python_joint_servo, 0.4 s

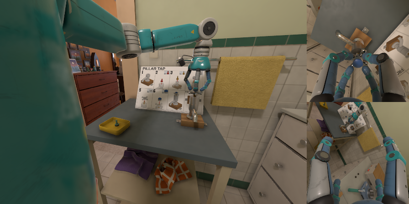R joints 33 74 26 106 -56 86 -114, 382 -350 473, 42 82 -40, 91 -41 11, 126, tips 0 -73 123, 72 0 123, 0 72 123, -72 0 123. L joints 71 56 -53 78 -96 100 154, 543 331 177, -1 0 -100, -50 87 0, 31, tips 0 22 123, 22 0 123, 0 -23 123, -22 0 123. Torso joints 455. Head 55 19. Camera 131 76 270, 55 77 -33, 81 -58 0
right.servo_j([0.576, 1.283, 0.455, 1.851, -0.978, 1.505, -1.995])
right.gripper.move(0.126)
right.move_thumb(0.000, -0.073, 0.123)
right.move_index(0.072, 0.000, 0.123)
right.move_middle(0.000, 0.072, 0.123)
right.move_ring(-0.072, 0.000, 0.123)
left.servo_j([1.237, 0.976, -0.931, 1.359, -1.681, 1.740, 2.693])
left.gripper.move(0.031)
left.move_thumb(0.000, 0.022, 0.123)
left.move_index(0.022, 0.000, 0.123)
left.move_middle(0.000, -0.023, 0.123)
left.move_ring(-0.022, 0.000, 0.123)
torso.move(0.455)
head.move(0.952, 0.340)

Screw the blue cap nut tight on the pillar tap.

left.servo_j([1.237, 0.977, -0.931, 1.359, -1.681, 1.740, 2.689])
left.gripper.move(0.020)
left.move_thumb(0.000, 0.016, 0.123)
left.move_index(0.012, 0.000, 0.124)
left.move_middle(0.000, -0.016, 0.122)
left.move_ring(-0.017, 0.000, 0.123)
